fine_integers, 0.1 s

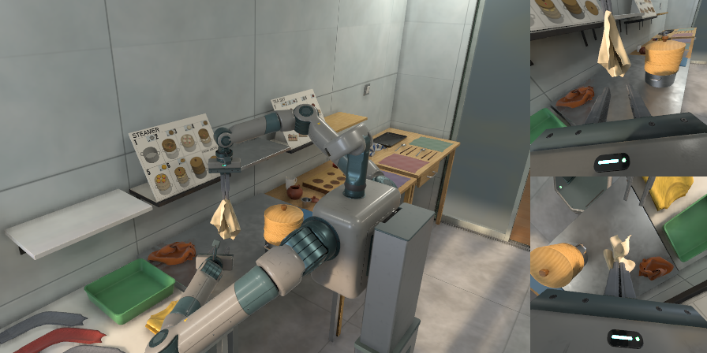R 650 -37 352, 0 0 -100, 71 71 0, 2. L 540 105 208, 57 -77 -29, -80 -60 0, 40. Base. Camera -455 1052 1126, 58 -71 -40, -77 -64 1
65018,-3680,35187,-12023,-28994,42,186,54007,10464,20781,19378,-9665,14371,3977,0,0,0

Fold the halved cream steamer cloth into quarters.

65084,-3685,35207,-12029,-28982,36,0,56551,9232,22122,18259,-10214,14166,3976,3,17,1
